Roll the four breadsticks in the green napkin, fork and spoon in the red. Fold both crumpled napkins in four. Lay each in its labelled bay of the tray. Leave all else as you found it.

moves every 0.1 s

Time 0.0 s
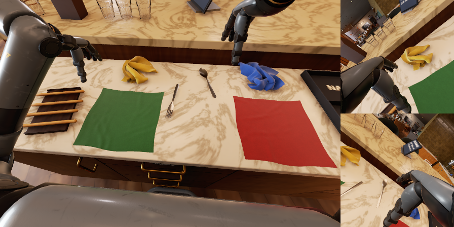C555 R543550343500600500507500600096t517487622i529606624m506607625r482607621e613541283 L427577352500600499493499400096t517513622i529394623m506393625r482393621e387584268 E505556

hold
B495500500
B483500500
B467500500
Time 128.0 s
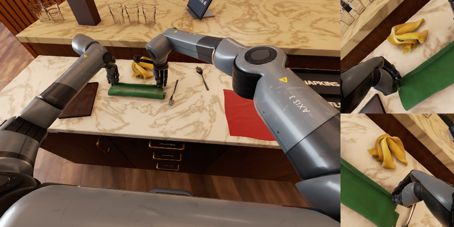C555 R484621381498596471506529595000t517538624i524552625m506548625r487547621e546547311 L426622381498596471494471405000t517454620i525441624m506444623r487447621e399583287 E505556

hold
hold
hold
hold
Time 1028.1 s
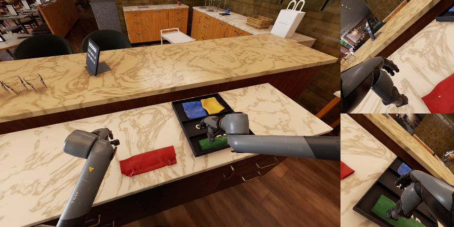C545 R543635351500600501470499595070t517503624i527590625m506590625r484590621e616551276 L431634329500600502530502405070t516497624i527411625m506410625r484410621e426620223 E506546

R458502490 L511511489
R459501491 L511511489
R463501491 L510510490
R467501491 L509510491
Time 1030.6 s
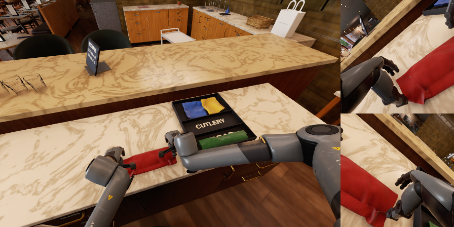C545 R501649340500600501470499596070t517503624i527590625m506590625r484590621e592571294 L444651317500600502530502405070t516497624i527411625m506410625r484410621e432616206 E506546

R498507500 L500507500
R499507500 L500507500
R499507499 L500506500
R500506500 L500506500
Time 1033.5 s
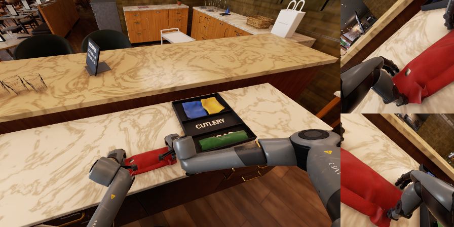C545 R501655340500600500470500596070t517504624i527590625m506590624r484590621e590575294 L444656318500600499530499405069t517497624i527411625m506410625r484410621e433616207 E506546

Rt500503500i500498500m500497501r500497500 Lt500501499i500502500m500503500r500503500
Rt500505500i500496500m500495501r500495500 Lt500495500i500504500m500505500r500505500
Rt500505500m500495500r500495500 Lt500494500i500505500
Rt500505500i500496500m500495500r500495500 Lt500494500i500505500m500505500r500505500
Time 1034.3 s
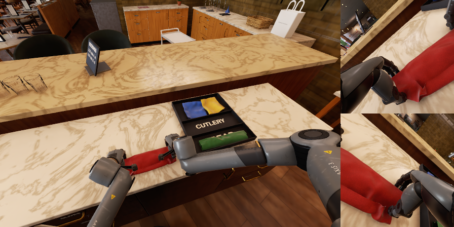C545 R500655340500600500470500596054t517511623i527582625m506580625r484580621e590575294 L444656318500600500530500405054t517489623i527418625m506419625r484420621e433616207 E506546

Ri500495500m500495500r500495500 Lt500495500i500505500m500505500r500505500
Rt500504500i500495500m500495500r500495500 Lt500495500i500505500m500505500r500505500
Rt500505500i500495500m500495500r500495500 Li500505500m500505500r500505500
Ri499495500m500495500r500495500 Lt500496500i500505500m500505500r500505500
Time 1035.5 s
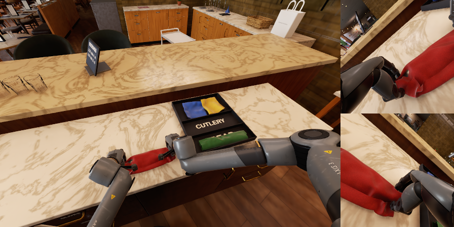C545 R500655340500600500470500596022t516523624i525562625m506562625r486562621e590575294 L444656318500600499530499405025t517477623i525435625m506438625r486438621e432616207 E506546

Rt500506500i499493499m500495500r500495500 Lt500495500i500505500m500505500r500505500
Rt500507500i499492499m500495500r500495500 Lt500495500i499506500m500505500r500506500
Rt501502500m500495500r500495500 Lt500494500m500505500r500506500
Ri499493500m500494500r500495500 Lt500494500i499506500m500505500r501506500
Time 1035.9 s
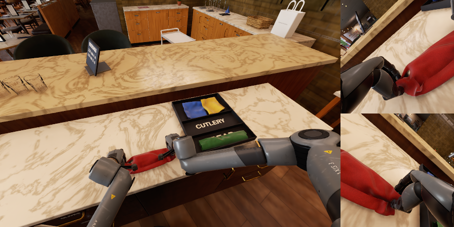C545 R500655340500600500470500596013t516526624i524556625m506556625r487555621e590575294 L444656318500600500530500405014t517472624i525439625m506444625r487445621e433616207 E506546

Ri499493499m500494500r500495500 Lt500494500i499507500m500505500r501506500
Ri499492498m500494499r500495500 Lt500494500i499507499m500506500r501506500
Rt501506499i500495498m500499499r500495500 Lt500494500i499509499m500506500
R500502500t501513498i500495499m500498499 Lt500493499i499508498m500505499
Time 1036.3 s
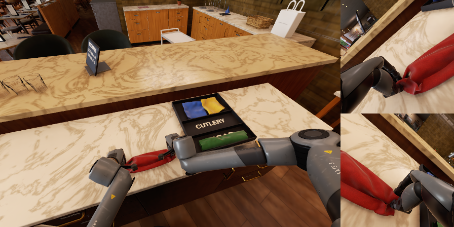C545 R500655340500600500470500596006t517526624i523547624m506549624r487549621e590575294 L444656318500600500530500405003t517467624i524445626m506449626r487452621e433616207 E506546

Rt501518496i500494498m500498499 Lt500497499i499507498
Rt502520495i499492497m500496499 Lt501491498m500504498
Rt502517495m500496498 Lt502485496i499509497m500506497
Rt503516495i499490496m500495498 Lt502480494i499511496m500507497
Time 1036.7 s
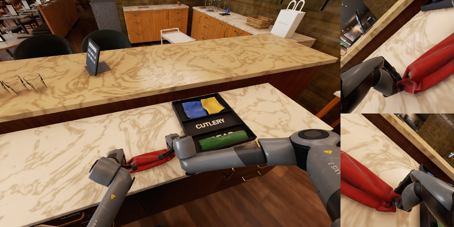C545 R500655340500600500470500596000t516532623i524547624m506549624r487548621e590575294 L444656318500600500530500405002t516467624i524447625m506450626r487453621e433616207 E506546

Rt503517495
Li499512495
Lt502480493m500507496
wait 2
Rt504525491i499487494m500494497 Lt504473489i499516493m500509495
R500501500t504529488i499484492m500493496 L499502500t504469487i498519492m500511494
R500500500m500492496 L499501500t504469487
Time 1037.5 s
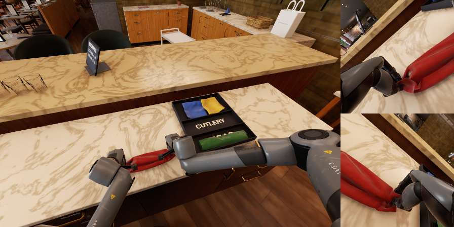C545 R500655340500600500470500596000t515534623i524548624m506548624r487548621e590575294 L444656318500600500530500405000t516466624i524448625m506450626r487453621e432616207 E506546

R500499501t505528488 L500500500
R500498501 L500499500t505468486
R500497500 L500498500
R499497500 L500496500
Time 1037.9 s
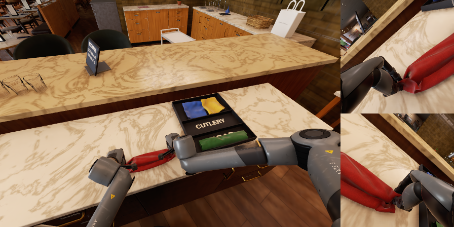C545 R501654340500600500471500596000t515535623i524548624m506547624r487548621e590574294 L444655318500600499530499405000t516466624i524448625m506450626r487453621e433616207 E506546

R499496500 L500496500i498519491
R500496500 L500496501
R500496500e499494503 L500495501
R500496499e499494503 L500495500
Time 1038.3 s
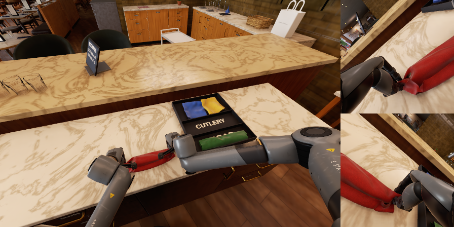C545 R500652340500600500471500596000t515535623i524548624m506547624r487548621e590573294 L444653318500600499530499405000t516466624i524448625m506450626r487453621e433616208 E506546

R500495500e500496501 L500496500
R500495500 L501496500
R500495500 L501495501
R500495501 L500494501
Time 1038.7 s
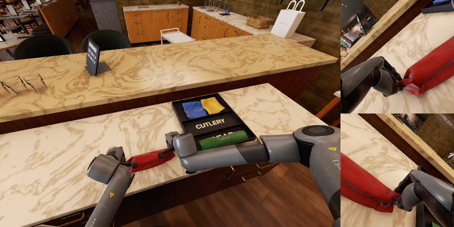C545 R500650340500600500470500596000t515535623i524548624m506547624r487548621e591572294 L444651318500600499530499405000t516466624i524448625m506450626r487453621e433617208 E506546

R499494502 L500494502
R499494502 L500494502
R500494502 L500493503
R500493502 L500493503
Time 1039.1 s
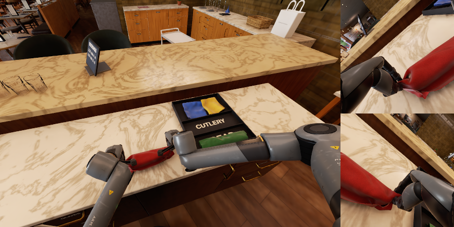C545 R500648341500600500470500596000t515535623i524548624m506547624r487548621e591570295 L444649319500600499530499405000t516466624i524448625m506450626r487453621e433617210 E506546

R499493502 L500494503e496502505
R499493503 L500494503
R499494503 L500494503
R499495502 L500495502
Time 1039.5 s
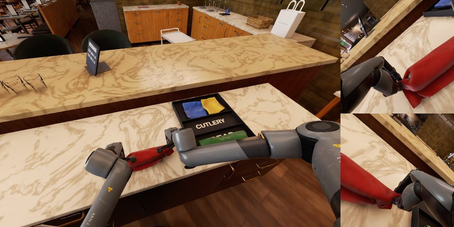C545 R500645342500600500470500596000t515535623i524548624m506547624r487548621e591569295 L444646320500600499530499405000t516466624i524448625m506450626r487453621e432618212 E506546

R500497501 L501496501501500500500
hold
R500499500
L500500500
hold
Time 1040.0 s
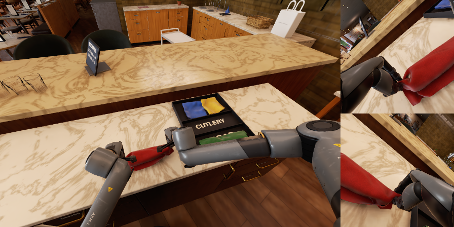C545 R499644342500600500470500596000t515535623i524548624m506547624r487548621e591568296 L444645321500600500530500405000t516466624i524448625m506450626r487453621e432618212 E506546

hold
hold
R500498500 L500498501
R500496501 L500496502
R500494503 L499494503
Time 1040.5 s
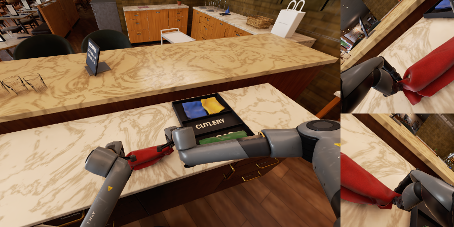C545 R499644342500600500470500596000t515535623i524548624m506547624r487548621e591568296 L444645321500600500530500405000t516466624i524448625m506450626r487453621e432618213 E506546

R500493504 L499493504
R500492506 L500492506
R501491506 L501492507
R502491507 L502492507
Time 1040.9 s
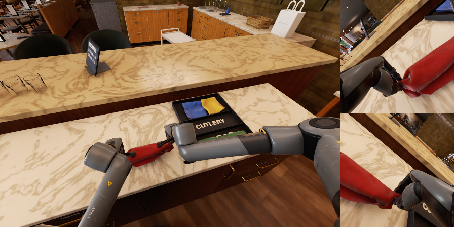C545 R500640344500600500470499596000t515535623i524548624m506547624r487548621e591566296 L444642324500600500530500405000t516466624i524448625m506450626r487453621e432619216 E506546

R502492507 L502492508
R502493508 L502492508
R503493508500500499500e499491503 L502492509
R503493509 L503493509e496503515
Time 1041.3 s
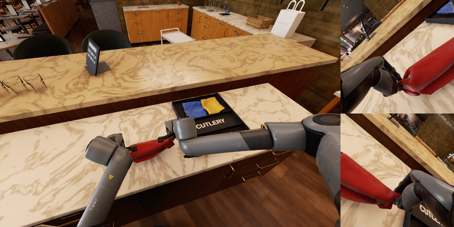C545 R500637348500600500470500596000t515535623i524548624m506547624r487548621e591563297 L445638327500600500530500405000t516466624i524448625m506450626r487453621e432621222 E506546

R503493509 L503494509e493502515
R503493509 L503494510e496502515
R504494509 L504494510e499502515
R505494510 L505494511e498501516
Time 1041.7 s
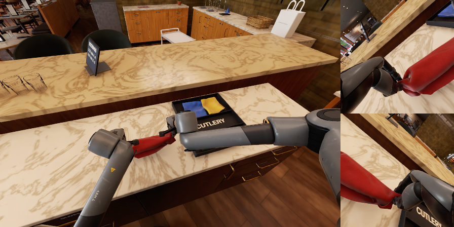C545 R502634352500600500470500596000t515535623i524548624m506547624r487548621e591560297 L446636331500600500530500404000t516466624i524448625m506450626r487453621e431622228 E506546

R505494511 L505494512e495501518
R506495512 L506494512e497501518
R507495513 L507495512
R508495513 L508495514
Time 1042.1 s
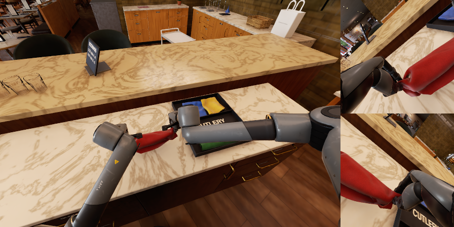C545 R504632357500600500470500596000t515535623i524548624m506547624r487548621e592558297 L449633337500600500530500404000t516466624i524448625m506450626r487453621e430622236 E506546

R509495514 L509495514
R510496514 L509495514
R510496515 L509495515
R509496515 L509496515
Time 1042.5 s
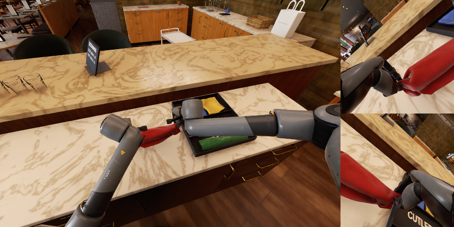C545 R508630363500600500470500596000t515535623i524548624m506547624r487548621e592557297 L453631343500600500530500404000t516466624i524448625m506450626r487453621e432623244 E506546

R509496513 L509497514
R507498510 L507498510
R505498507 L505498507
R503499504 L503498504
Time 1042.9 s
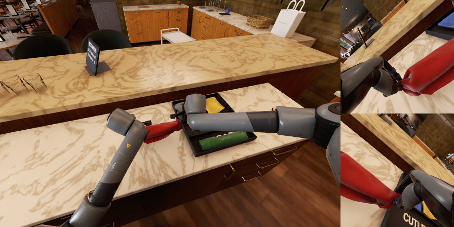C545 R511629368500600500470500595000t515535623i524548624m506547624r487548621e593556297 L456631348500600500530500404000t516466624i524448625m506450626r487453621e434623250 E506546

L501499501
hold
hold
hold
hold
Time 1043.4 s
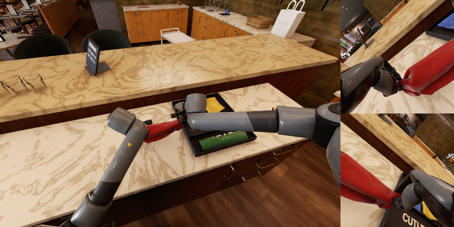C545 R512629369500600500470500596000t515535623i524548624m506547624r487548621e593556297 L456630349500600500529500404000t516466624i524448625m506450626r487453621e434623250 E506546

R504500501 L504499502e497499504
R509499503 L509499504e495498509
R516500506e506494497 L516500506e495497513
R521500509 L521500508e501497515
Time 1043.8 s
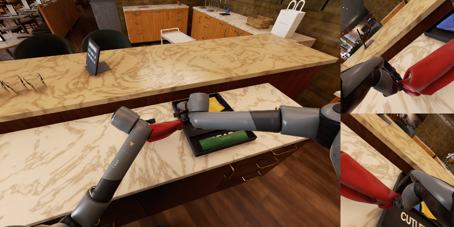C545 R515629370500600500470500596000t515535623i524548624m506547624r487548621e594555296 L460630350500600500529500404000t516466624i524448625m506450626r487453621e433622254 E506546

R524500510 L524500509e508497515
R526500510 L526499510500500499500e511498516
R526500509 L526499510e507496519
R526499510 L525499510e502494520
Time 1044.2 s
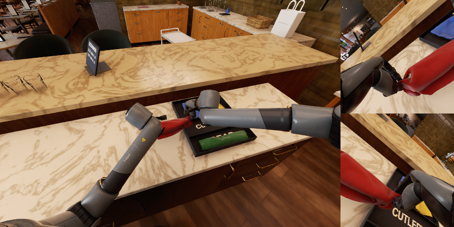C545 R526629374500600500470500596000t515535623i524548624m506547624r487548621e598553294 L470630355500600500530500404000t516466624i524448625m506450626r487453621e436620261 E506546

R525499510 L524500510e504494520
R524499510 L525500509e504493520
R524500509 L525500509e503492521
R525500509 L525499509e506492519
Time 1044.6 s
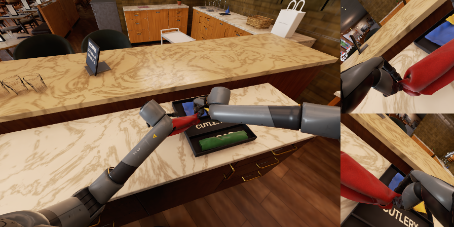C545 R537629379500600501470499596000t515535623i524548624m506547624r487548621e601551292 L481630359500600500530500404000t516466624i524448625m506450626r487453621e437617270 E506546

R524500509 L524499509e507492519
R524499509 L524499509e506491520
R523500509 L524500509e508491518
R524500509 L524499509e508490518
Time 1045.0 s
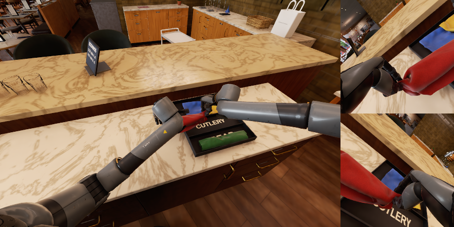C545 R547629383500600501470499595000t515535623i524548624m506547624r487548621e603550290 L492630363500600500530500405000t516466624i524448625m506450626r487453621e440614278 E506546

R524499509 L524499509e507488518
R524499508499500500500 L524500508e510489517
R524500508 L525500508e511489517
R526501509 L526500509e510486519
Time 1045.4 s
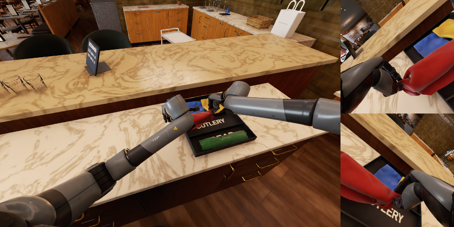C545 R558629387500600500470500595000t515535623i524548624m506547624r487548621e604548289 L502631367500600500530500404000t516466624i524448625m506450626r487453621e444609286 E506546

R527501510 L526500510e509482521
R527502510 L527501510e509480522
R526502509 L526501509e510480521
R525502509 L526502509e513481518
